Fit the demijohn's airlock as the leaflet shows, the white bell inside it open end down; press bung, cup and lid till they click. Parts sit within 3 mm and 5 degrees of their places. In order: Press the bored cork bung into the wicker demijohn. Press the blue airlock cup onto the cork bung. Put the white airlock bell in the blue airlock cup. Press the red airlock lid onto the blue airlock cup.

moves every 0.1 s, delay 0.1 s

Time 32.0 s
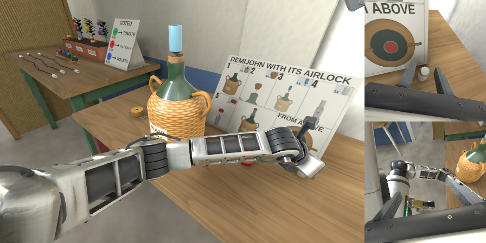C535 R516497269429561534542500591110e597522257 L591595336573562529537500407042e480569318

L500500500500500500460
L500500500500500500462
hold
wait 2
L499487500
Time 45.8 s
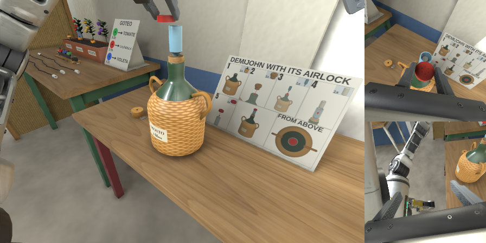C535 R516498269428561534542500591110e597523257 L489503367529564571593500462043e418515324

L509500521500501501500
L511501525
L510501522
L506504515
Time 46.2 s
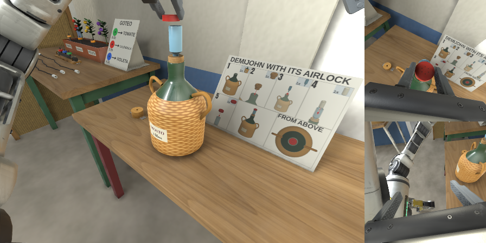C535 R516498269429561534542500591110e597523257 L492503375529565570592500461043e422515325

L502508506
L500510502
L500509500
L500506500
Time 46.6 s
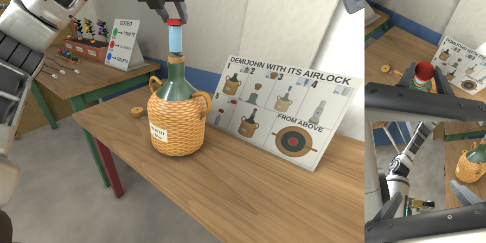C535 R516498269429561534542500591110e597523257 L494506379529564571592500461043e423516326

L500502500
hold
hold
L500504500
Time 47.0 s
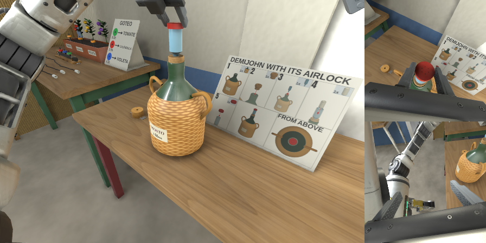C535 R516498269428561534542500591110e597523257 L494508379529564571592500461043e423517326

L500507501
L500508502
L501511502
L501511502
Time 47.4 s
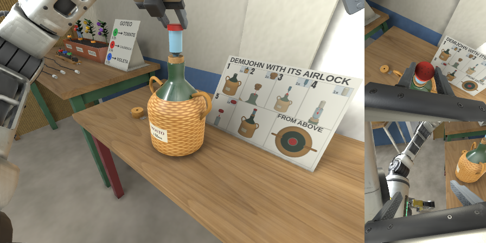C535 R516498269428561534542500591110e597523257 L494509379530563572592500461043e422518326

hold
hold
L501506501
L500502500497500501523
L500501500
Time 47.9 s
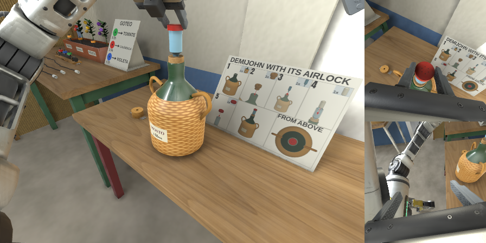C535 R516498269428561534542500591110e597523257 L494509379530563572592500461043e422518326

hold
hold
L500498498
L497491493
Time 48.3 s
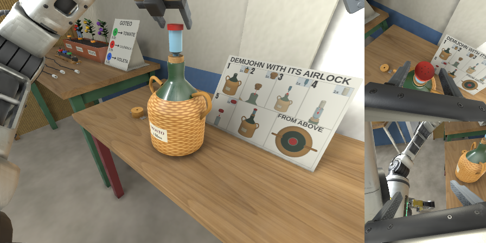C535 R516498269429561534542500591110e597523257 L494509379530565570592500461066e422518326

L494483485500500500514
L490479476
L488479470e492488493
L486480467
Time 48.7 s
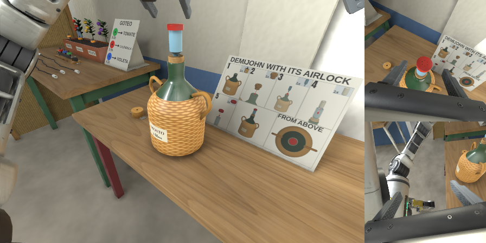C535 R516498269428561534542500591110e597523257 L490502370530564571592500461080e421515325

L486483466
L488487472e491491492
L491491480e492489491
L496495490
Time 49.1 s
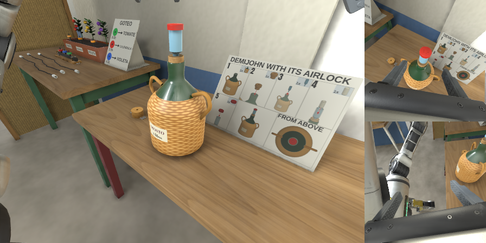C535 R516498270428561533542500591110e597522257 L485494357530564571592500461080e417510322

hold
hold
L500500500
hold
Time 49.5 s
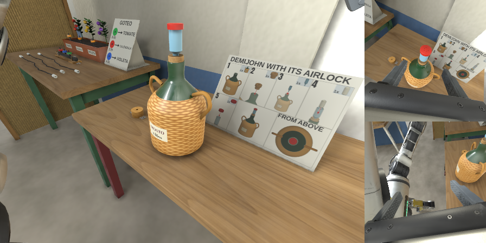C535 R516497269428561534542500591110e597522257 L484494356530565570592500461080e416508320

hold
hold
hold
hold
